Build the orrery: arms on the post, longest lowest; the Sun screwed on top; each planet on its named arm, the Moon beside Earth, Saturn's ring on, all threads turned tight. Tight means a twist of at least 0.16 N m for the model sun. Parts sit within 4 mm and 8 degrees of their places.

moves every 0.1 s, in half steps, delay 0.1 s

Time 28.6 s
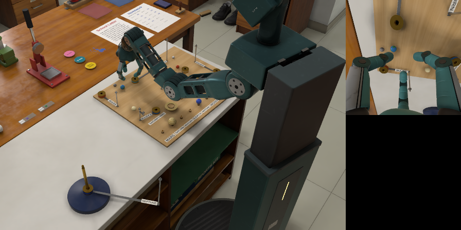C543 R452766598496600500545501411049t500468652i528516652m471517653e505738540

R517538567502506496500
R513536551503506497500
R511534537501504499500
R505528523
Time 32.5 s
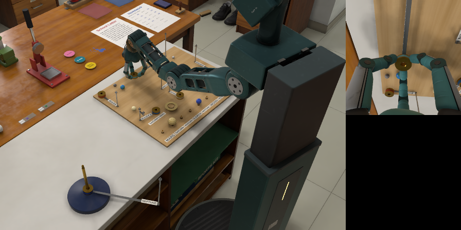C543 R456776611500600501541501409030t500477652i520512652m479512652e508733547

R474452409500488500500i483489490m519488490
R473464396500486500500i483489490m519488490
R475468393499486499500i483489490m519488490
R477472392499486499500
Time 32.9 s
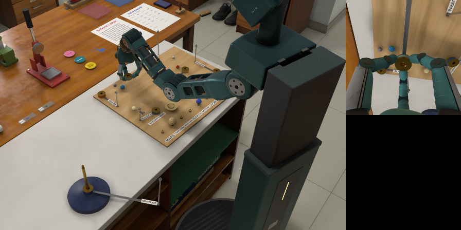C543 R451765591499600501549501413030t500477652i520511651m480512652e505739539

R477474392499484499500
R480476392499484499500
R480476392499484499500i483489490m519488490
R481478391499484499500i483489490m519488490
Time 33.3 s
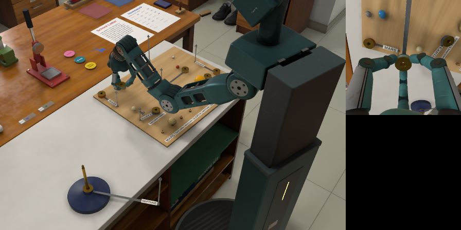C543 R446760568500600501558501419030t500477652i520511651m480512652e501744528

R481478391499482499500i483489490m518488490
R484478391499482499500i483489490m518488490
R484478391500482500500i483489490m518488490
R484478391500482500500i483488490m518488490
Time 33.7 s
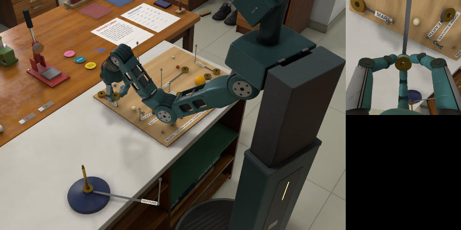C543 R443755544500600501569501427030t500477652i520511651m480512652e497746517

R484478391499480499500i483488490m518488490
R483478392499480499500i483488490m518488490
R483480392499480501500i483488490m518488490
R483480392499480501500i483488490m518488490
